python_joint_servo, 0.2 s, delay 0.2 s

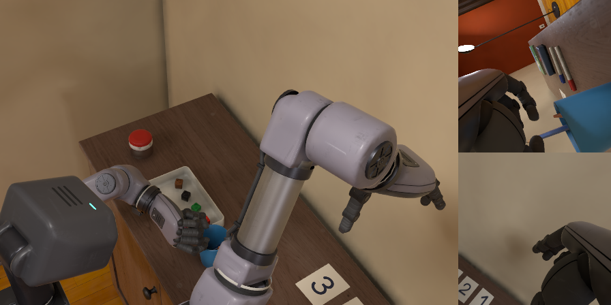R joints 122 -14 27 3 -111 11, 604 -106 588, 1 2 -100, 100 9 1, 96, tips 15 -12 123, 26 105 124, 5 106 125, -16 106 122, -40 102 103. L joints 12 48 114 107 -57 -127, 549 261 120, 88 -41 -26, 42 91 0, 9, tips 16 -29 109, 22 -63 110, 5 -43 74, -11 -40 66, -27 -38 60. Torso joints 463. Base. Camera 145 -460 1257, 36 58 -73, 86 -50 2
right.servo_j([2.135, -0.239, 0.470, 0.047, -1.933, 0.191])
right.gripper.move(0.096)
right.move_thumb(0.015, -0.012, 0.123)
right.move_index(0.026, 0.105, 0.124)
right.move_middle(0.005, 0.106, 0.125)
right.move_ring(-0.016, 0.106, 0.122)
right.move_little(-0.040, 0.102, 0.103)
left.servo_j([0.210, 0.832, 1.990, 1.865, -1.002, -2.213])
left.gripper.move(0.009)
left.move_thumb(0.016, -0.029, 0.109)
left.move_index(0.022, -0.063, 0.110)
left.move_middle(0.005, -0.043, 0.074)
left.move_ring(-0.011, -0.040, 0.066)
left.move_little(-0.027, -0.038, 0.060)
torso.move(0.463)
base.move(0.000, 0.000, 0.000)

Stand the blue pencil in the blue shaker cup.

right.servo_j([2.135, -0.239, 0.469, 0.047, -1.933, 0.191])
left.servo_j([0.251, 0.953, 2.018, 1.959, -0.964, -2.162])
left.gripper.move(0.027)
left.move_thumb(0.016, -0.016, 0.110)
left.move_index(0.024, -0.077, 0.111)
